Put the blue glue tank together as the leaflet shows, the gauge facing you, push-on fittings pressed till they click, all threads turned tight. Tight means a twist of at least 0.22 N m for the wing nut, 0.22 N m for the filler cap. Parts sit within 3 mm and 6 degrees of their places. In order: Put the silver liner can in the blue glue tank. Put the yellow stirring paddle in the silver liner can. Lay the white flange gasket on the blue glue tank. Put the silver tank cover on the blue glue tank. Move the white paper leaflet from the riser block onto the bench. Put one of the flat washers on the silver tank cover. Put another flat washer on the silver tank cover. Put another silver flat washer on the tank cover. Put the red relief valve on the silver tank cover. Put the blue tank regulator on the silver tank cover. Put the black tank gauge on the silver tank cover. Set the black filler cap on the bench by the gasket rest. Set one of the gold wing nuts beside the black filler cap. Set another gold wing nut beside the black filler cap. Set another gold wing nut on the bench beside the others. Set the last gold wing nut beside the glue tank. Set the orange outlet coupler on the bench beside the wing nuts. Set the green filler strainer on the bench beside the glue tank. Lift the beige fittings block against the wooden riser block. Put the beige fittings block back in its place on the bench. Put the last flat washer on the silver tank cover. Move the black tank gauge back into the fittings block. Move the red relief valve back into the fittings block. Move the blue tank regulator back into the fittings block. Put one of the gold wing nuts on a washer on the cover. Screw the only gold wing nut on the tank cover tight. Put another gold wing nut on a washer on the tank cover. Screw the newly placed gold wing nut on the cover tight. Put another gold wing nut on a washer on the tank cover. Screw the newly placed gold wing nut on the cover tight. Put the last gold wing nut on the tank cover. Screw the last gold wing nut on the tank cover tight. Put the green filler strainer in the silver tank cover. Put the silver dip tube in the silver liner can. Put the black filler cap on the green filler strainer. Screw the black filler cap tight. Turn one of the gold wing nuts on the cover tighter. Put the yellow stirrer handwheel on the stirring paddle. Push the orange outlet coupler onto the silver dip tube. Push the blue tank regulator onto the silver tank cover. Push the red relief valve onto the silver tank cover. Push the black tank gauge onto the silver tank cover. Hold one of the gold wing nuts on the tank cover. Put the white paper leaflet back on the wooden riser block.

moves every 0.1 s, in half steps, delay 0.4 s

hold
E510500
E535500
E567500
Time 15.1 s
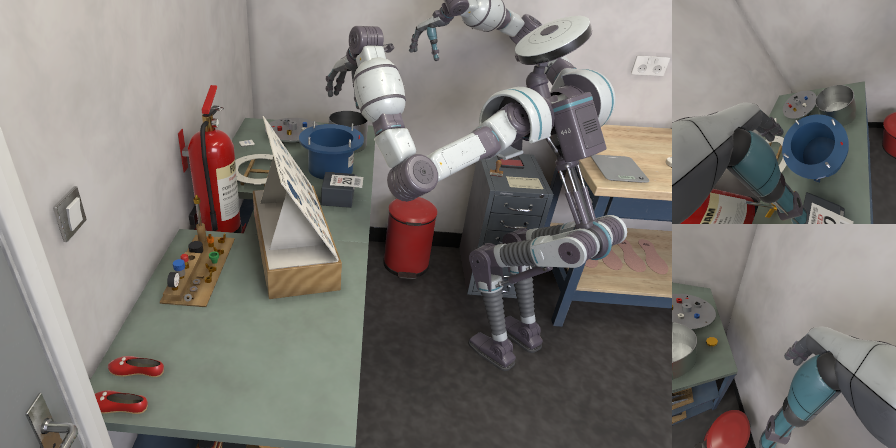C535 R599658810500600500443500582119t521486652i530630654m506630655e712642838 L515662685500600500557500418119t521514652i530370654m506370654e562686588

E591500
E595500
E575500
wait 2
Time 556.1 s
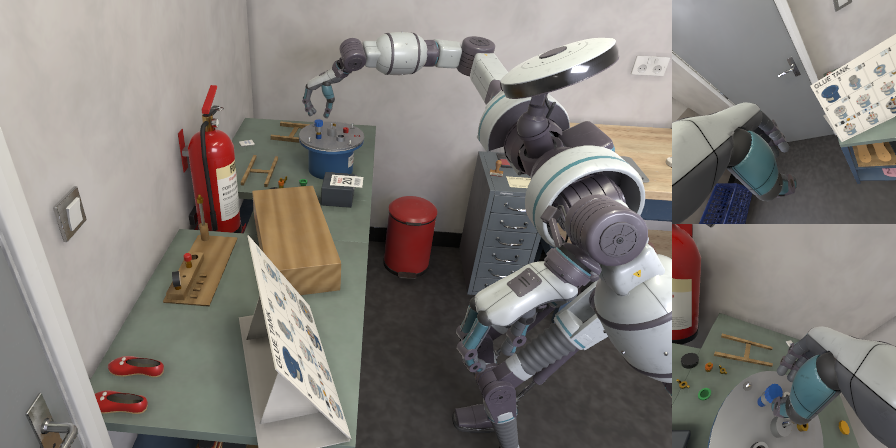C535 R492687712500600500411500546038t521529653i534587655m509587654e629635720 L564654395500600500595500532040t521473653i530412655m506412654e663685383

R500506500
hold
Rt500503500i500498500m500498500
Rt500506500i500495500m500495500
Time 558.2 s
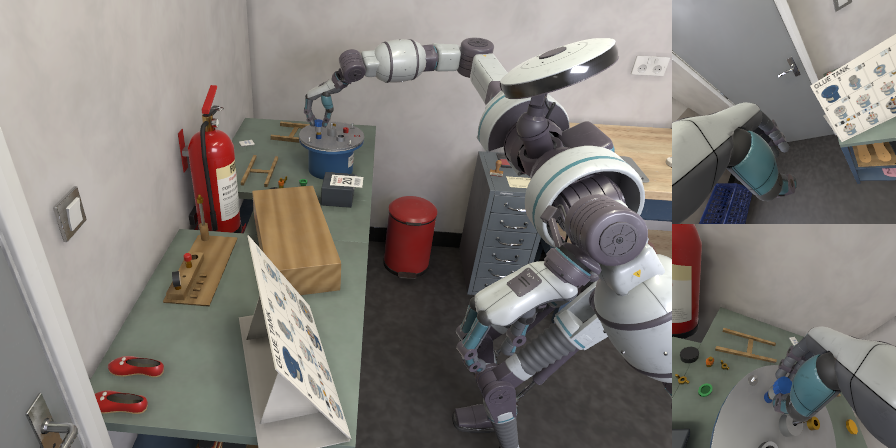C535 R491696712500600500411500546023t521535653i533578655m509578654e629636720 L564654395500600500595500532040t521473653i530412655m506412654e663685383

R500488500
hold
hold
hold
R500474500t501510498i499494498m500495498
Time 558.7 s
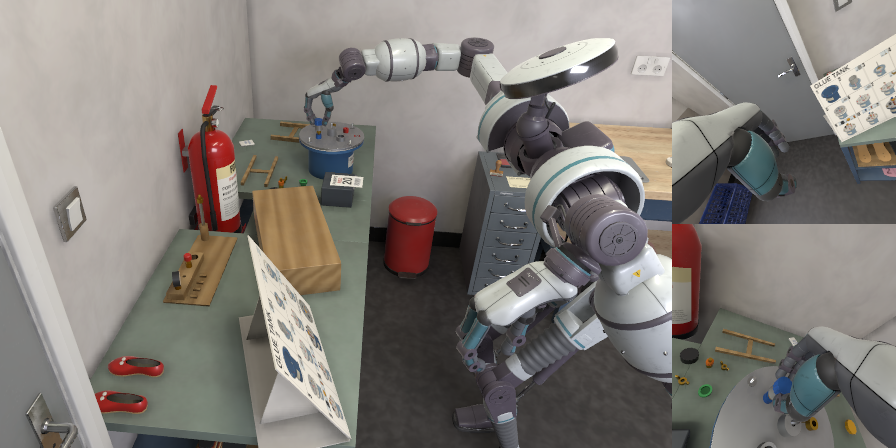C535 R491694712500600500411500547023t521535653i533578655m509578655e629636720 L564654395500600500595500532040t521473653i530412655m506412654e663685383

R499448494t501512497m500494497
R496436472t501513497i499493497
R492448443500498500500i499493498
R484464413
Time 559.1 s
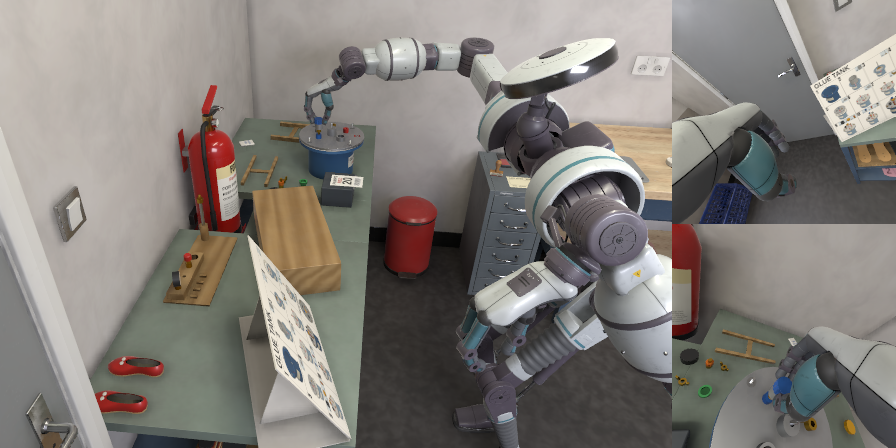C535 R491694712500600500411500546023t521535653i533578655m509578655e629636720 L564654395500600500595500532040t521473653i530412655m506412654e663685383

R479478395500496500500
R474492386499496498500
R473500385499496498500e408602482
R470506384499496498500
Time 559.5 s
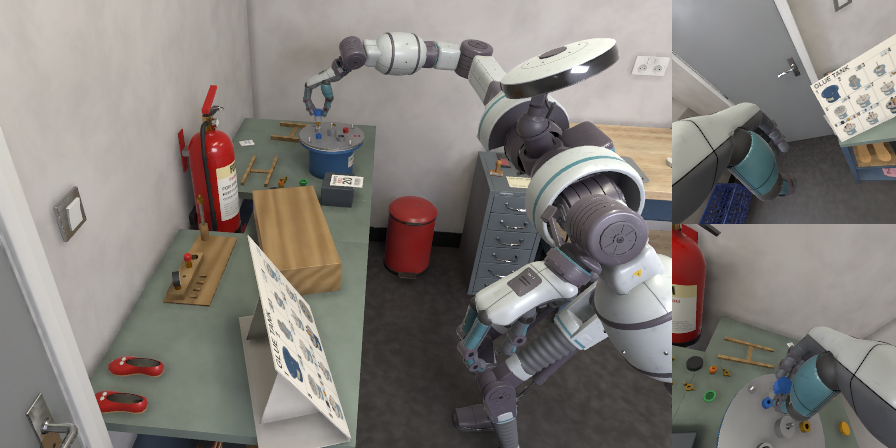C535 R491683707500600500411500546023t521535653i533578654m509577654e627639721 L564654395500600500595500532040t521473653i530412655m506412654e663685383

R468508383500494500500
R466512384500494500500
R465516387500494500500
R462518389500494500500
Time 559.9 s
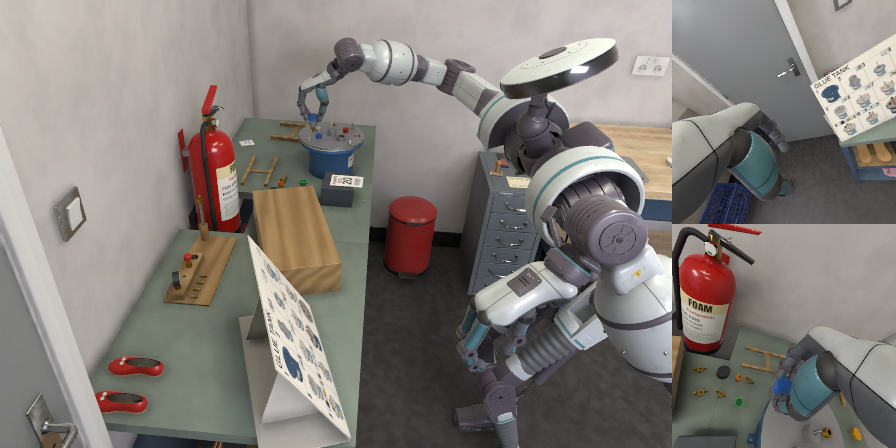C535 R487680687500600500410500544023t521535653i533578655m509577654e612657719 L564654395500600500595500532040t521473653i530412655m506412654e663685383

R460520390502492499500e408548445
R458522391499492498500e411540442
R458522391499492498500
R455524393500492500500
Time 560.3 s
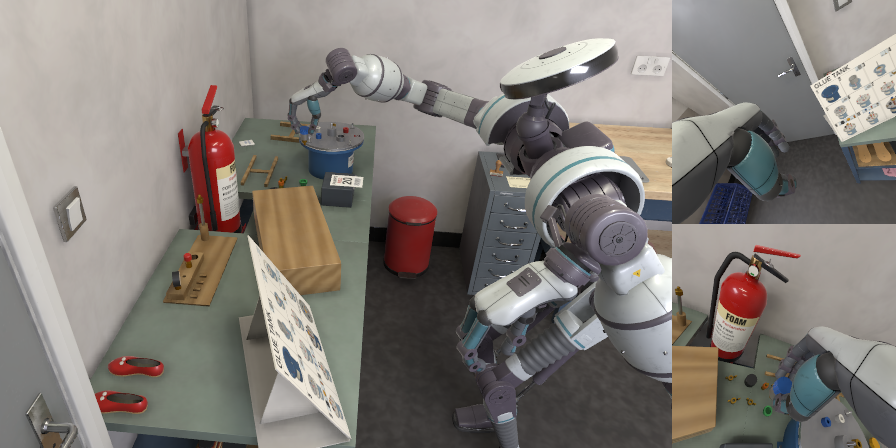C535 R479682661500600500409500540023t521535653i533578655m509577654e592673711 L564654395500600500595500532040t521473653i530412655m506412654e663685383

R453524394501490502500
R451524394500490500500
R450526397500490500500
R448526396498490501500e436518430
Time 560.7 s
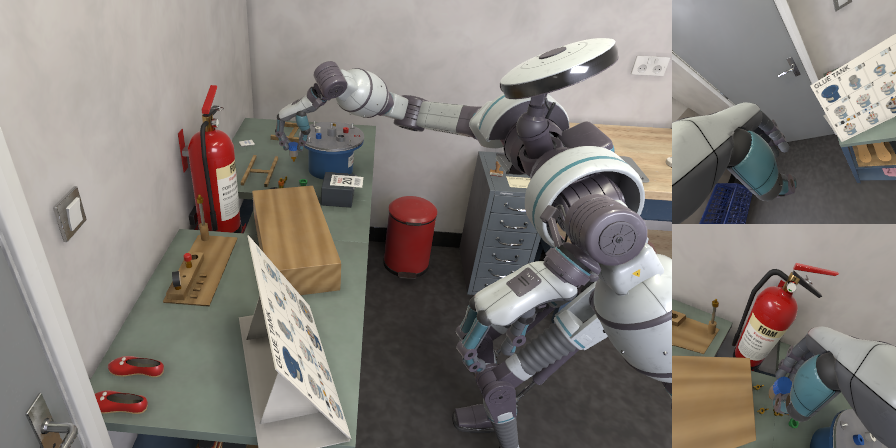C535 R472686641500600500407500536023t521535653i533578655m509577654e573682699 L564654395500600500595500532040t521473653i530412655m506412654e663685383

R446528397499490503500e441514430
R443524401499492503500e442512427
R442528402500492500500e443514422
R438528404498492501500e447510420
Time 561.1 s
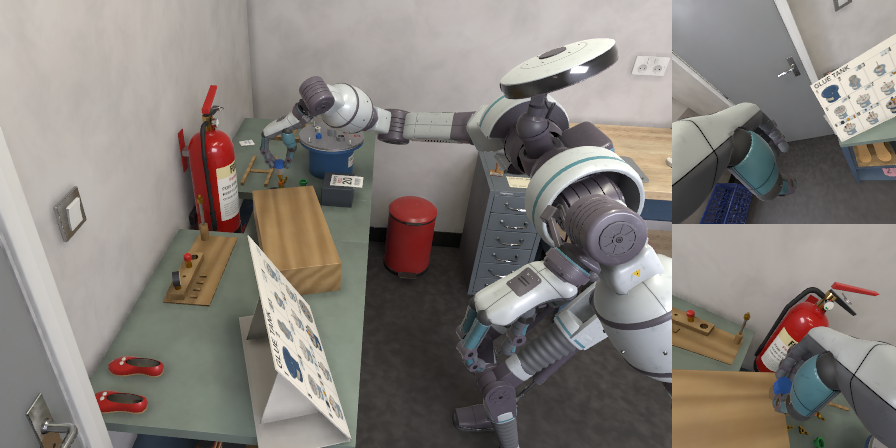C535 R462691620501600500405501530023t521535653i533578655m509577654e557689684 L564654395500600500595500532040t521473653i530412655m506412654e663685383

R435528406499492503500e451508420
R434528409499492503500e453504419
R432528410499492503500e454500416
R429530411499494503500e457496414
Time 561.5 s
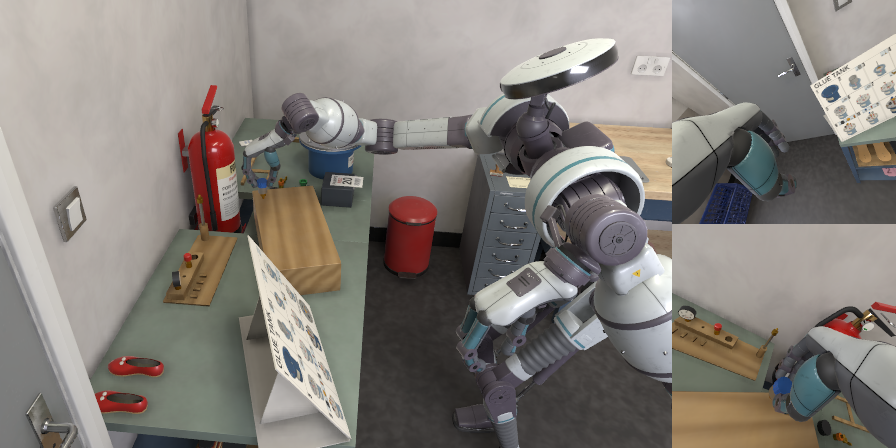C535 R449697596501600500403501523023t521535653i533578655m509577654e545691668 L564654395500600500595500532040t521473653i530412655m506412654e663685383

R425528413499494503500
R423532417
R419532419499496503500
R418534422499496503500
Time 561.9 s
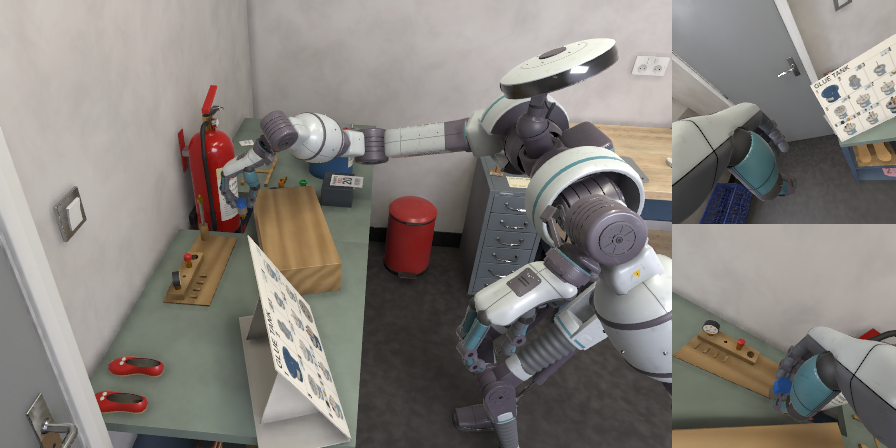C535 R436703577501600500402501518023t521535653i533578655m509577654e535692651 L564654395500600500595500532040t521473653i530412655m506412654e663685383

R416534425499496503500
R416542434499496503500
R421550443499496503500e479472404
R443554463
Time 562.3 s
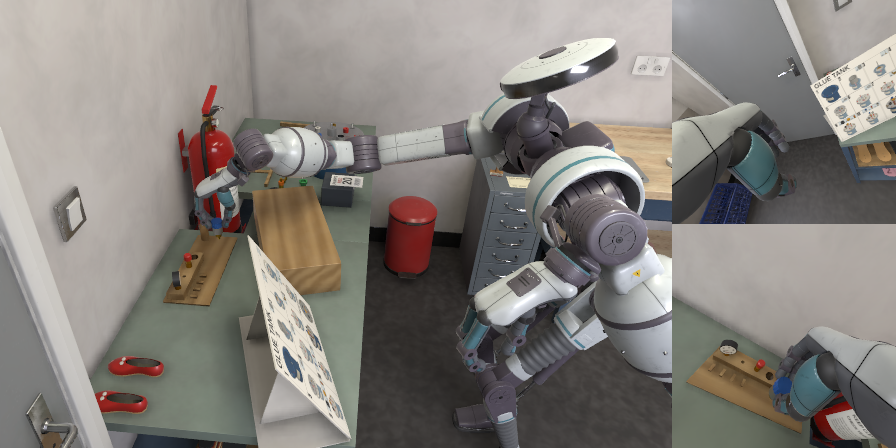C535 R420709559501600500401501514023t521535653i533578655m509577654e527690631 L564654395500600500595500532040t521473653i530412655m506412654e663685383

R467550482
R487536498
hold
hold
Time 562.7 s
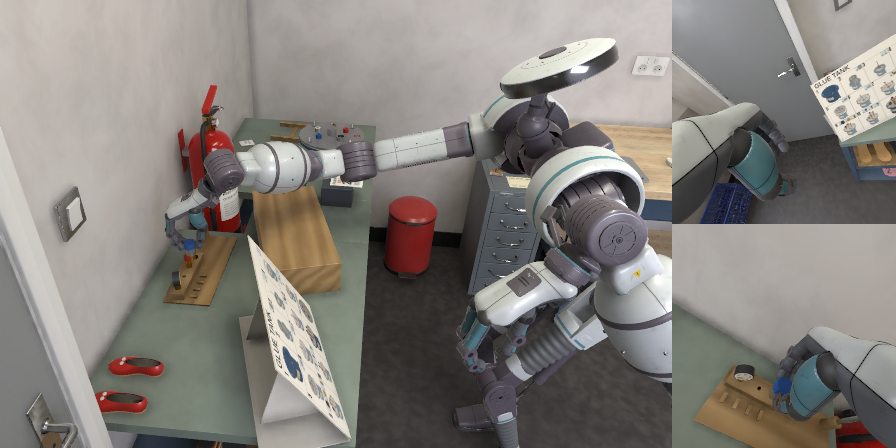C535 R406716547502600500401501511023t521535653i533578655m509577654e521685609 L564654395500600500595500532040t521473653i530412655m506412654e663685383

hold
R502504499
R504506498
R504510498
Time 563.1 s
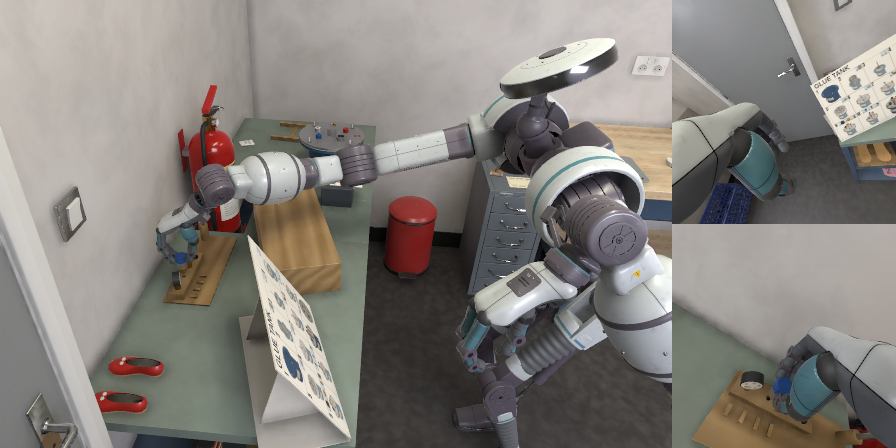C535 R399724542501600500401501511023t521535653i533578655m509577654e521685604 L564654395500600500595500532040t521473653i530412655m506412654e663685383

R501510502
R498510501
R498508501
R498506501
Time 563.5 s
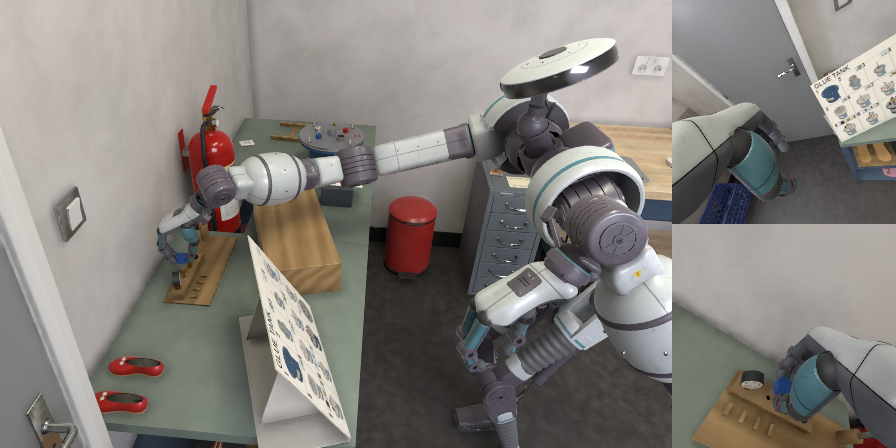C535 R400725542500600500401500511023t521535653i533578655m509577654e521686604 L564654395500600500595500532040t521473653i530412655m506412654e663685383

R497506504
R499504503
R500504500
hold
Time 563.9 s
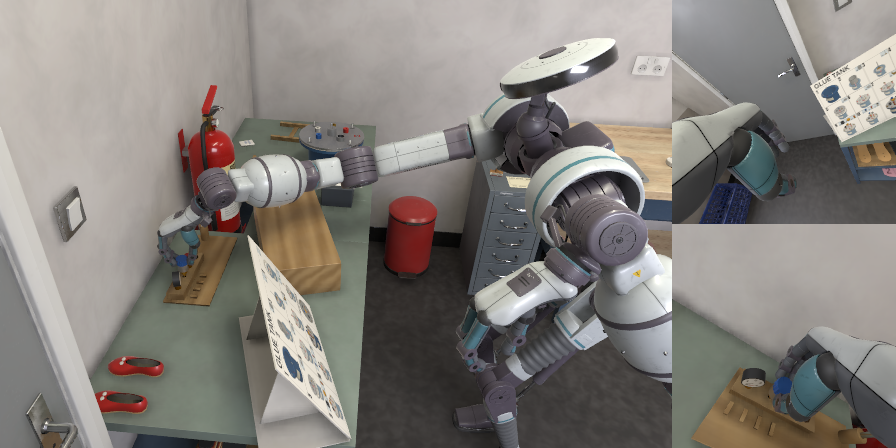C535 R400727543500600500401500511023t521535653i533578655m509577654e522686604 L564654395500600500595500532040t521473653i530412655m506412654e663685383

hold
hold
R500502500
R500506500
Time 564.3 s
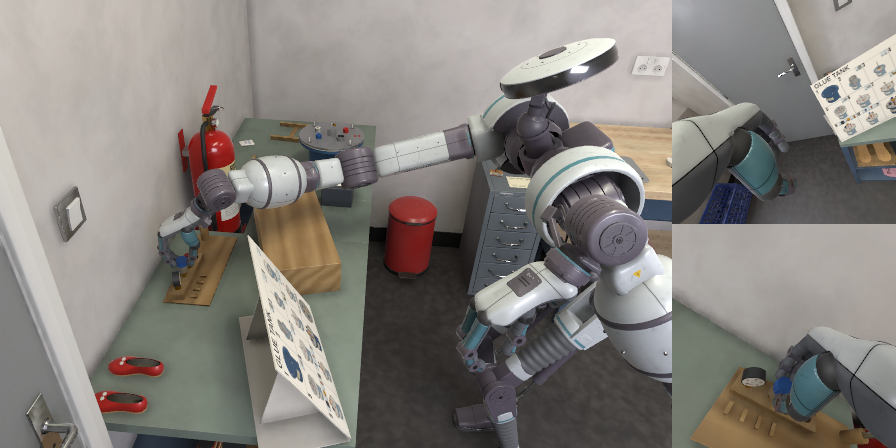C535 R399728543500600500401500511023t521535653i533578655m509577654e522687604 L564654395500600500595500532040t521473653i530412655m506412654e663685383

R500510500
R500510500
R500510500
R501510502
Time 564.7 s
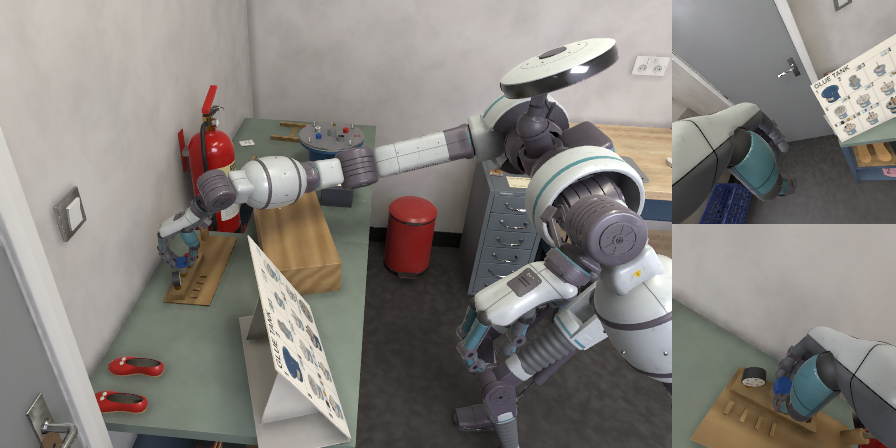C535 R399729543500600500401500511023t521535653i533578655m509577654e522687604 L564654395500600500595500532040t521473653i530412655m506412654e663685383

R500498500
R500498500m499495499
hold
hold
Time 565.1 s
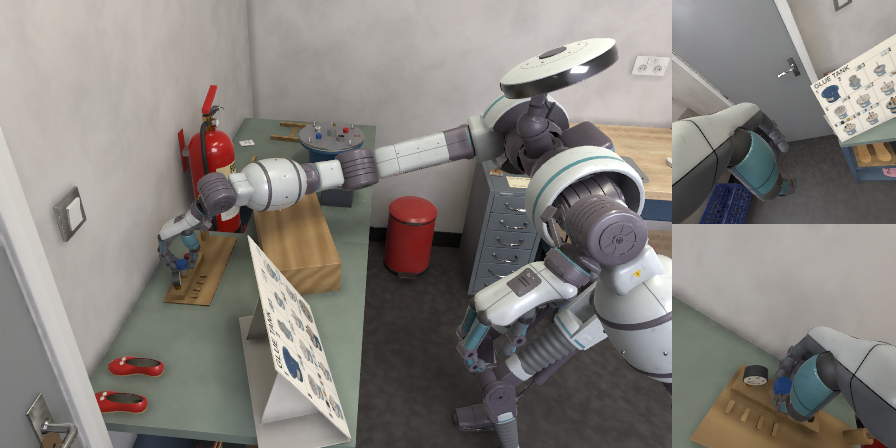C535 R399730543500600500401500511023t521535653i533578655m509577654e522688604 L564654395500600500595500532040t521473653i530412655m506412654e663685383

hold
hold
Rt501512497
R500500500t501505499i500497499m500498499
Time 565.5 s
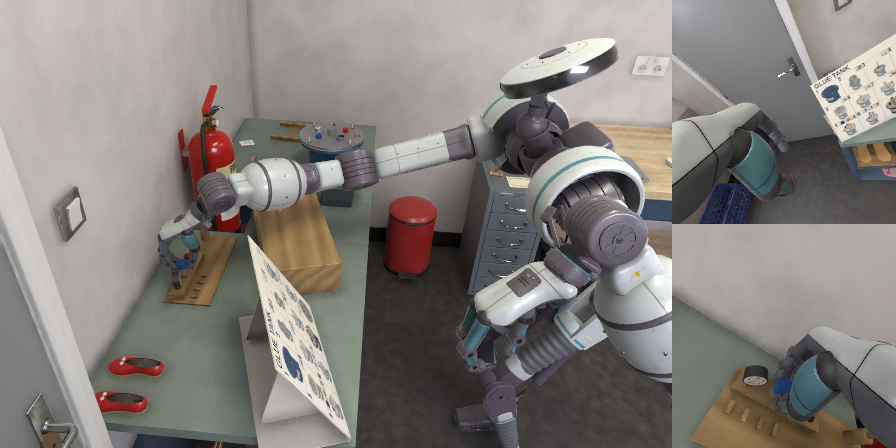C535 R399730543500600500401500511023t521535653i533578655m509577654e522688604 L564654395500600500595500532040t521473653i530412655m506412654e663685383

Rt500499500i500501500m500501500
hold
Rt500499500i500501500m500501500
Ri500501500m500501500
Rt500498500i500502500m500502500
Rt500496500i500504500m500504500
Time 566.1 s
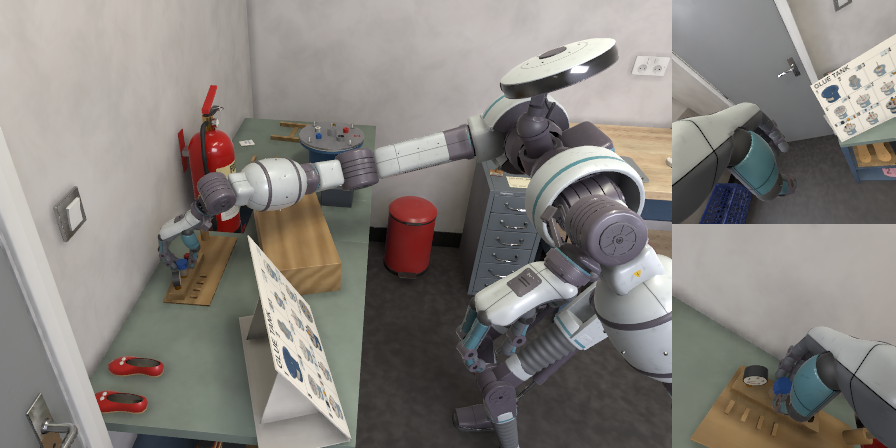C535 R399730543500600500401500511025t521533653i534579655m509578655e522688604 L564654395500600500595500532040t521473653i530412655m506412654e663685383

hold
Rt500498500i500504500m500504500
Rt501501500i500502500
R500486500t501502500
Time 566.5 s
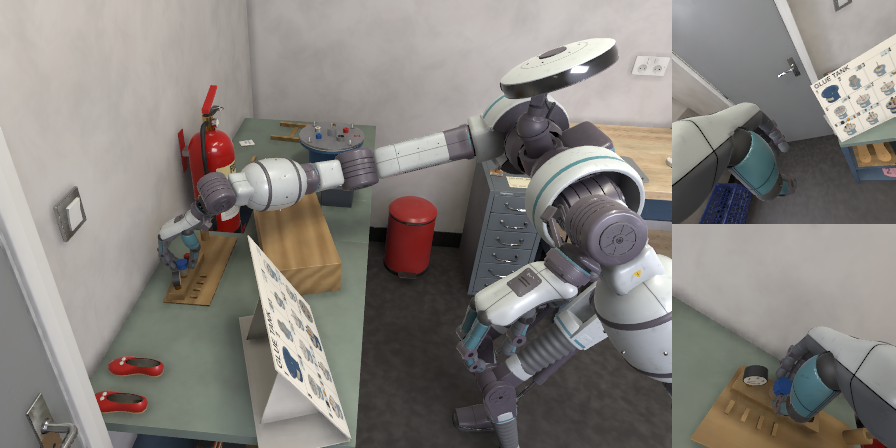C535 R399730543500600500401500511028t521532653i534581655m509580655e522688604 L564654395500600500595500532040t521473653i530412655m506412654e663685383

R500466500
R500462500
hold
hold
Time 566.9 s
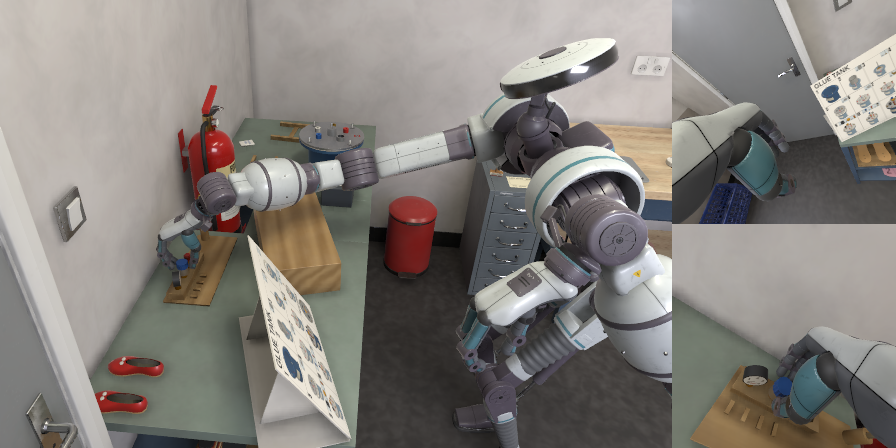C535 R399730543500600500401500511035t521530653i534585655m509584655e522688604 L564654395500600500595500532040t521473653i530412655m506412654e663685383

R500500500
hold
Rt500498501i500504501m500498499
Rt500487503i498517503m499485489
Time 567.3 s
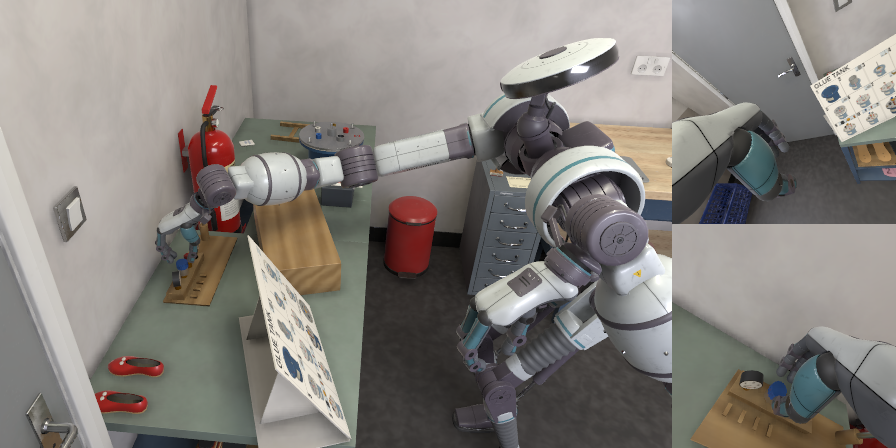C535 R399725543500600500401500511034t521531653i534585655m509585655e521686604 L564654395500600500595500532040t521473653i530412655m506412654e663685383

Rt500471502i494530502m499476469
Rt500465499i490536498m500473448
Rt500468496i491529495m502485453
Ri493516495m502495475
Ri497506498m500498491
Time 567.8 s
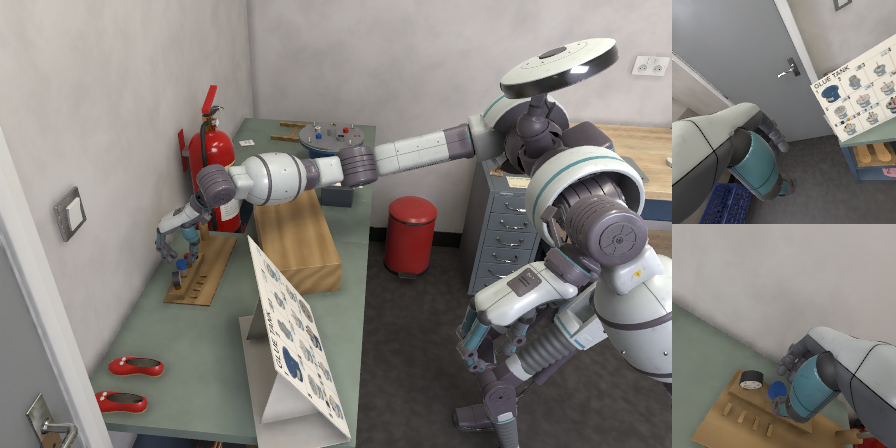C535 R399725543500600500401500511038t521528654i534590656m508580652e521686604 L564654395500600500595500532040t521473653i530412655m506412654e663685383

Rm500500495
hold
hold
R508476511t500505501
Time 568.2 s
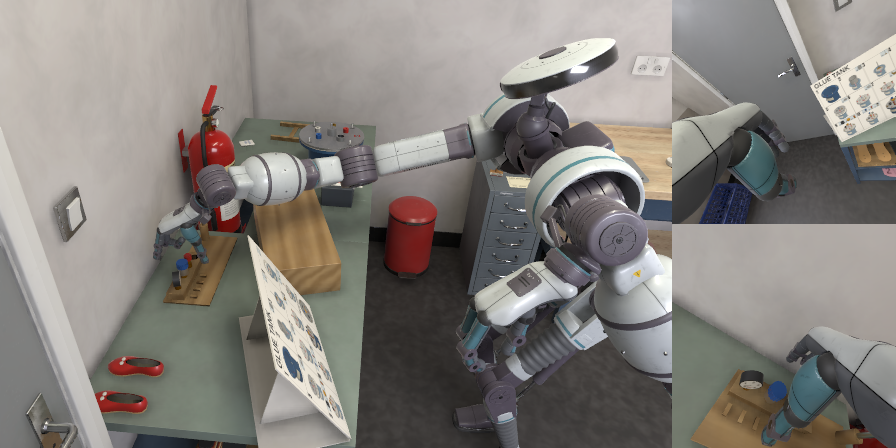C535 R399725543500600500401500511081t521490653i523628653m509555598e521686604 L564654395500600500595500532040t521473653i530412655m506412654e663685383

R520454528500504500500t500508501i499496501
R540444556501506502500t500511501i499493502
R556454577501508502500t500511501i499490502
R564464592500510500500t500511500i500489501e525522612
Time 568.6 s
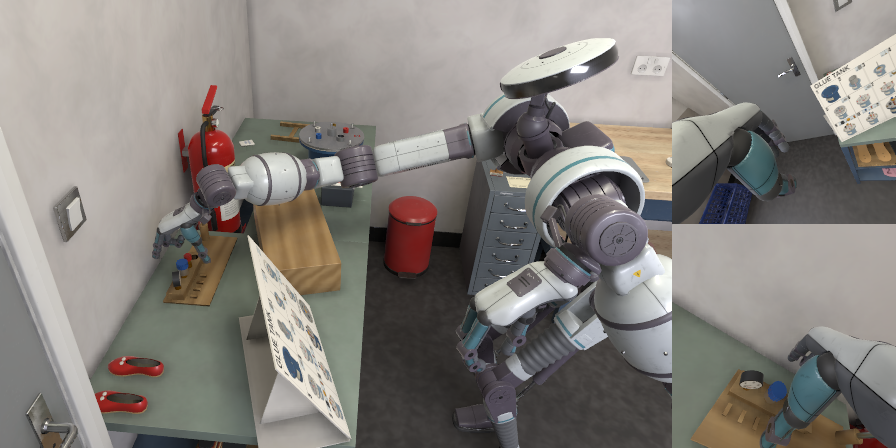C535 R399725543500600500401500511085t521487652i522630653m509555593e521686604 L564654395500600500595500532040t521473653i530412655m506412654e663685383

R565472597500510500500t500511500i500489500e528518610
R566478599500512500500t500511500i500490500e534520604
R566482599500514500500t500511500i500490500e539520595
R566482599500518500500t500511500i500490500e541516592
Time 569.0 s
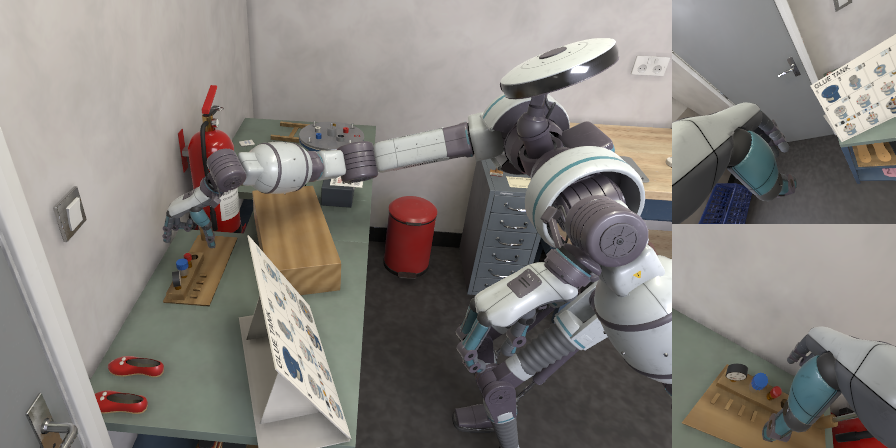C535 R405716550499600500401499514073t521496653i521625654m509555593e523688617 L564654395500600500595500532040t521473653i530412655m506412654e663685383

R564486600500518500500t500510500i500490500e542512589
R563490602500520500500t500509500i500490500
R561488603501520502500t500508500i500489500
R561490603503522501500t500508500i501489500
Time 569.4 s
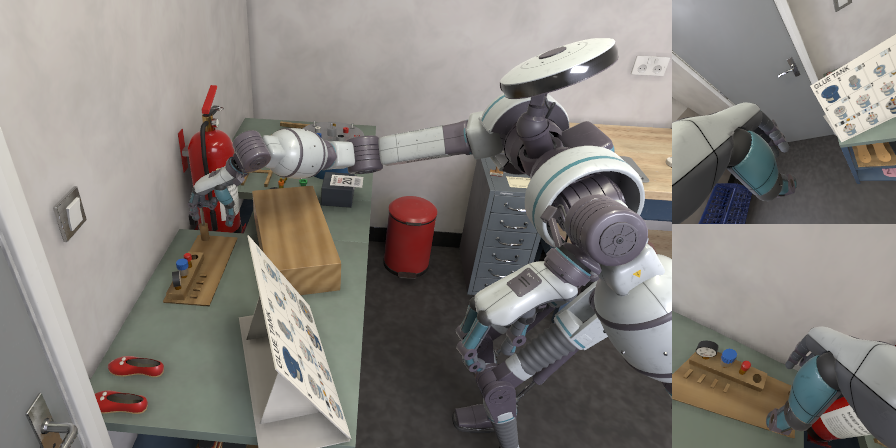C535 R420710572496600500403496523051t521511653i521609655m509555593e530693639 L564654395500600500595500532040t521473653i530412655m506412654e663685383

R559492604503522501500t500509500i501489500e551500577
R559494602503522501500t500509500i501489500e553496576
R558496605501520502500t500510500i501489500e557496576
R558500605501520502500t500510500i501489500e561498574
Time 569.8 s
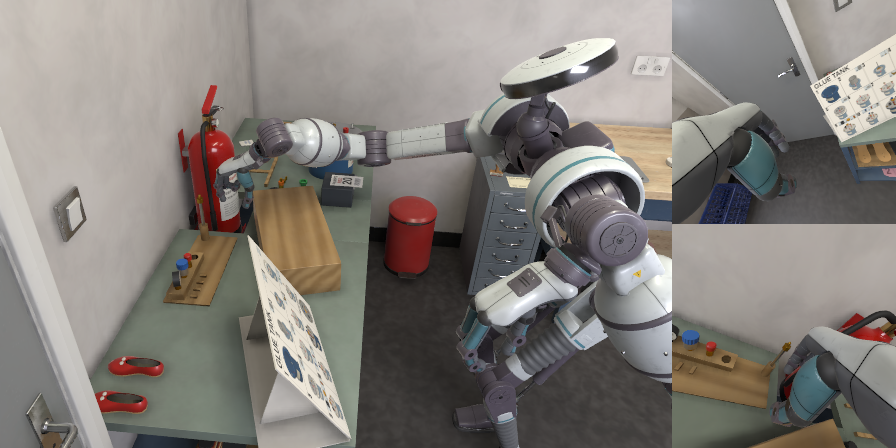C535 R432707592494600500407494536033t521523653i521596655m509555593e540696657 L564654395500600500595500532040t521473653i530412655m506412654e663685383

R557500608503518501500t501503499i501496499m500500499e565494574
R556502606503516501500t500499500i500498500m499500500e567488573
R553506605502514499500t500501500i500498500m499500500e572484572
R553514605502512499500t500501500i500499500m500499500
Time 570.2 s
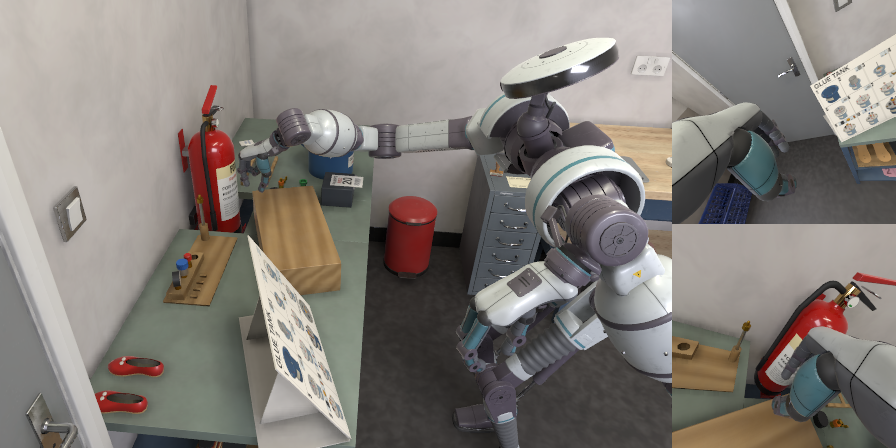C535 R444706613492600503413492549016t521533654i523583655m509555593e551696673 L564654395500600500595500532040t521473653i530412655m506412654e663685383

R550516607500510500500t500509498i501492498m501500498
R549524606501510502500t500502500i500499500m501500500
R547534602500508500500t500503500i500498500
R543550595502506499500t501505499i501495499m500500498e586466558
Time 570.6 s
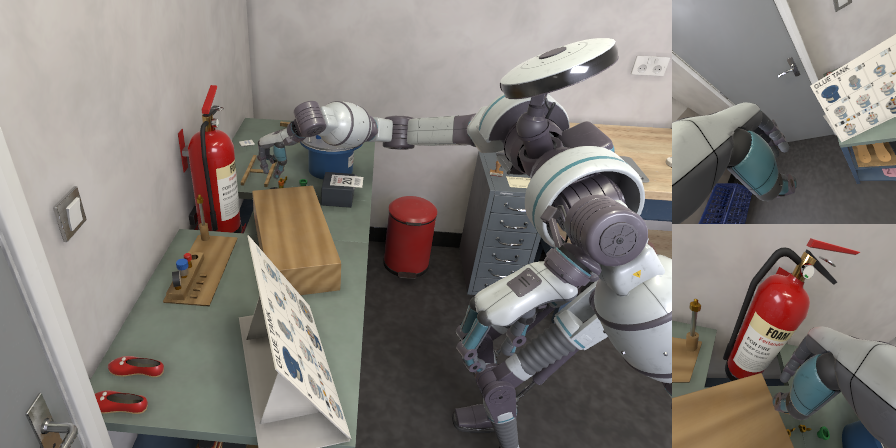C535 R456706635491599505420490559010t521536653i523578655m508555593e565694688 L564654395500600500595500532040t521473653i530412655m506412654e663685383

R536564587t500499500i500501500m500500501e583462552
R529582569t500499501
R520590548t499497501i499505501
R510580526
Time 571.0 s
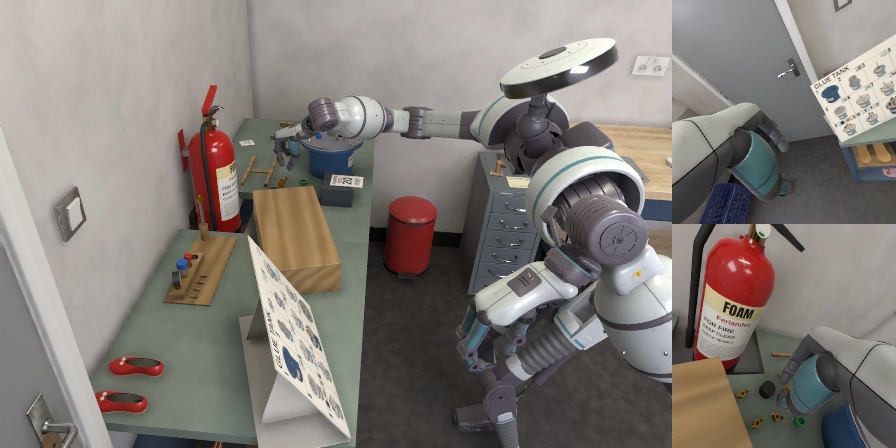C535 R466711657490599505424489564003t521541653i524574655m509554592e583690702 L564654395500600500595500532040t521473653i530412655m506412654e663685383

R503558514
R501530502
hold
hold
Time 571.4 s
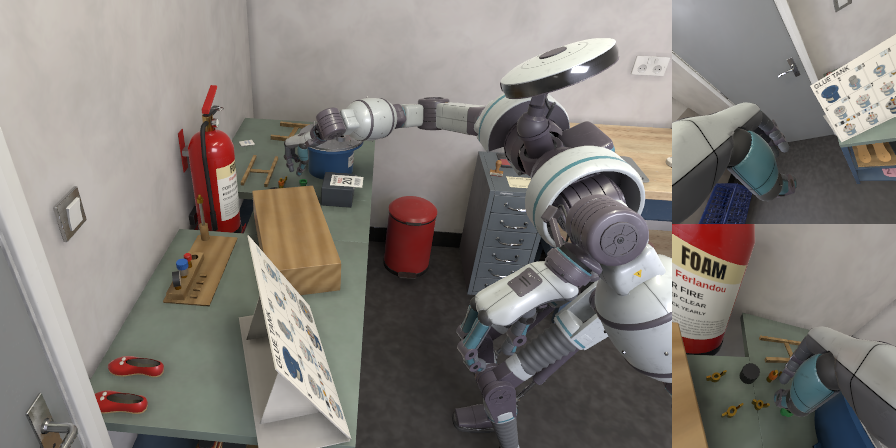C535 R472727671491599506425489565003t521541653i524575654m509554593e597685710 L564654395500600500595500532040t521473653i530412655m506412654e663685383

R500500500
R500504500500498500500
R499526498498494501500
R499546498498490501500
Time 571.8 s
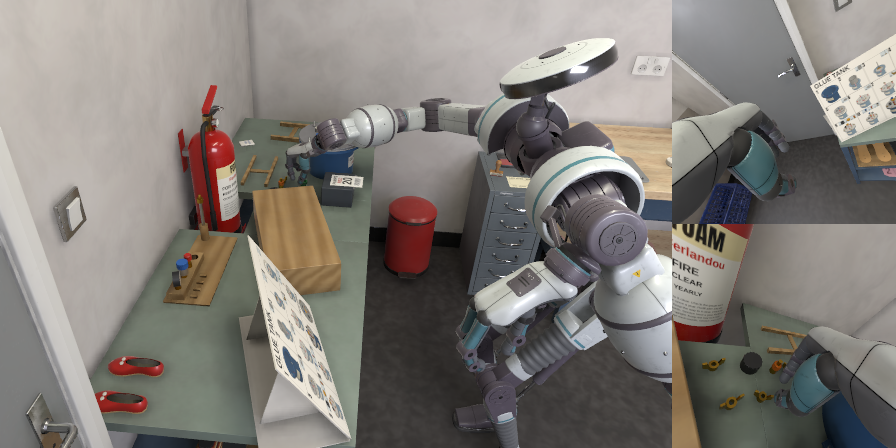C535 R473735673491599506425489565004t521541653i524575655m509554593e599686710 L564654395500600500595500532040t521473653i530412655m506412654e663685383

R499552498500492500500
R500540500
R500522500
R500508500
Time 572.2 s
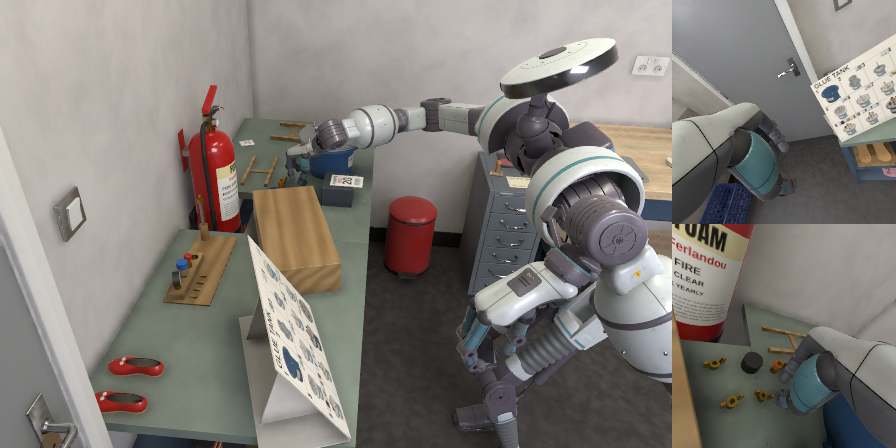C535 R472736673490599506424489564004t521541653i524575655m509554593e600686710 L564654395500600500595500532040t521473653i530412655m506412654e663685383

hold
Rt500502500i500499500
Rt500505500i500496500
Rt500505500
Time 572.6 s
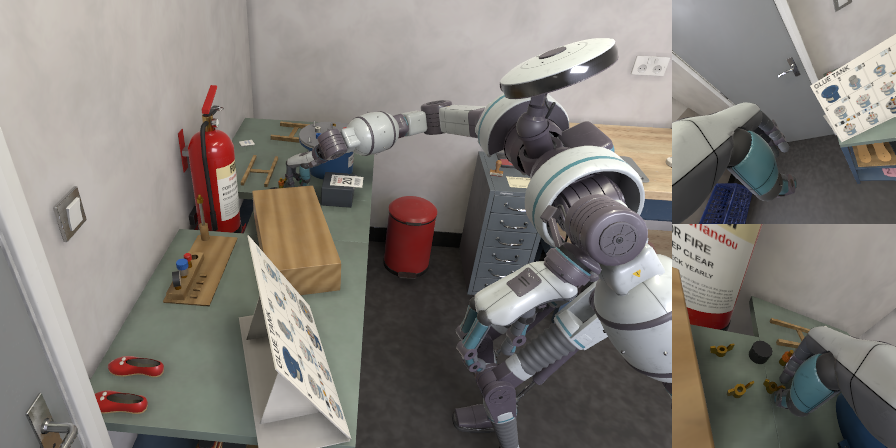C535 R472745673490599505421489561004t521541653i524575655m509554593e601689710 L564654395500600500595500532040t521473653i530412655m506412654e663685383

Rt500505500i500496500
Rt500504500i500496500
Rt500504500i500496500
Rt500504500i501496500
Rt500502499i500498499
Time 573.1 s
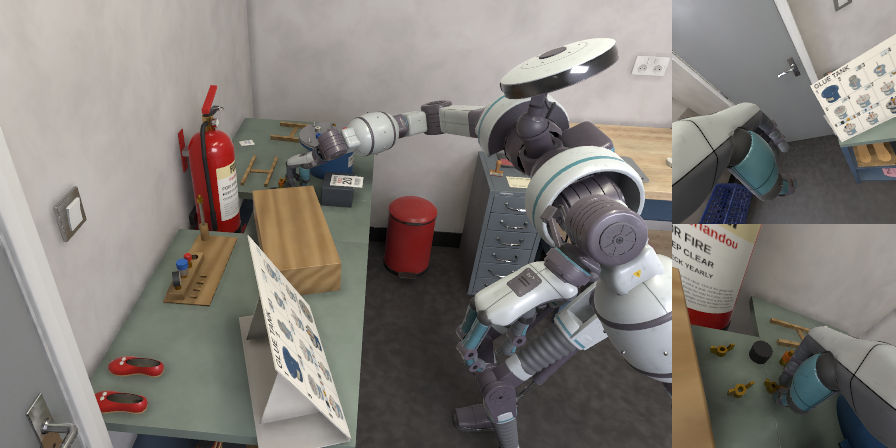C535 R472745672490599505421489561000t521545653i524573655m509554593e601689710 L564654395500600500595500532040t521473653i530412655m506412654e663685383

Rt501506498i501494498m500500497
Rt501510496i502490496m500499496
Rt501511496i502489496
Rt501511496m500500496
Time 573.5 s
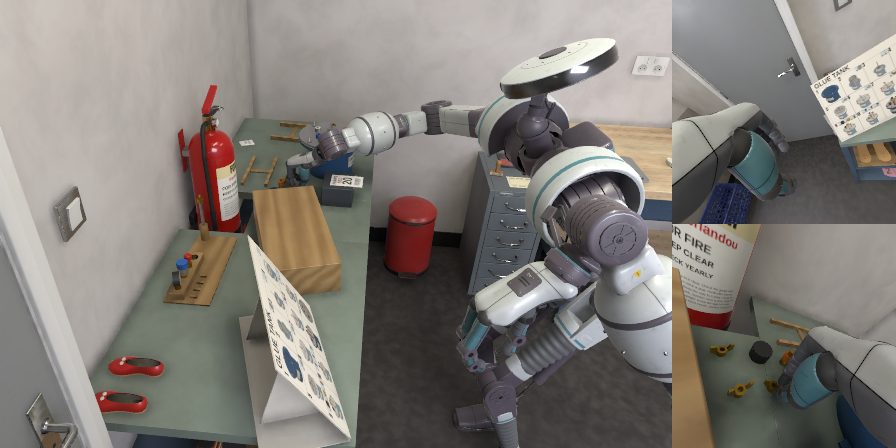C535 R472744672490599505421489561000t521548654i524570655m509554593e601689710 L564654395500600500595500532040t521473653i530412655m506412654e663685383

Rm500500496
Rm500500496
Rm500500496
R500496500
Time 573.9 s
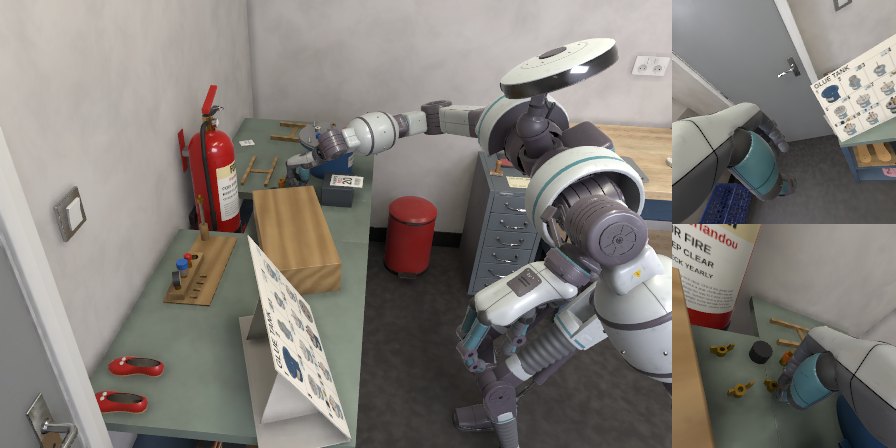C535 R472745672490599505421489561000t522549653i525568654m509554590e601689710 L564654395500600500595500532040t521473653i530412655m506412654e663685383

R500474500m500500496
R504448500e500472509
R519424501m500500497
R536414503500502500500
